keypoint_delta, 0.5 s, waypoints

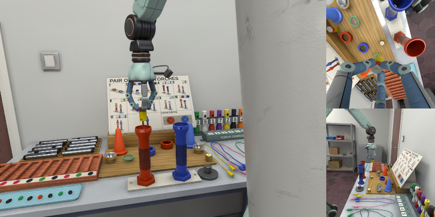R -72 122 652, -2 100 6, -70 3 -71, 17, tips 0 -21 146, 7 4 145, -17 11 146. Base. Camera 351, -1 19 98, 100 3 0

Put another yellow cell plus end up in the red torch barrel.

R510480405490500488510500508t500512494i489493492m513488492 B500500500
